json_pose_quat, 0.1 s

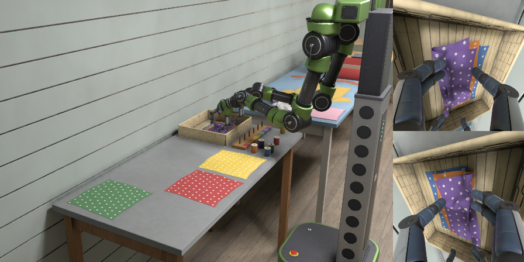R 653 -92 80, 42 0 -91, -91 1 -42, 45, tips 0 -32 145, 12 31 147, -12 30 147. L 654 78 81, 43 0 -90, 90 0 43, 45, tips 0 32 145, 12 -30 146, -12 -31 146. Base. Camera -435 2117 897, 48 -81 -35, -86 -51 -1
{"right": {"position": [0.653, -0.092, 0.080], "rotation": [0.155, -0.688, 0.692, -0.152], "gripper": 0.045, "thumb": [0.000, -0.032, 0.145], "index": [0.012, 0.031, 0.147], "middle": [-0.012, 0.030, 0.147]}, "left": {"position": [0.654, 0.078, 0.081], "rotation": [0.155, 0.689, 0.691, 0.155], "gripper": 0.045, "thumb": [0.000, 0.032, 0.145], "index": [0.012, -0.030, 0.146], "middle": [-0.012, -0.031, 0.146]}, "base": [0.000, 0.000, 0.000]}

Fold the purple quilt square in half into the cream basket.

{"right": {"position": [0.662, -0.092, 0.115], "rotation": [0.105, -0.697, 0.702, -0.101], "index": [0.012, 0.030, 0.147], "middle": [-0.012, 0.031, 0.147]}, "left": {"position": [0.662, 0.078, 0.115], "rotation": [0.104, 0.702, 0.697, 0.105], "thumb": [0.000, 0.032, 0.146]}}
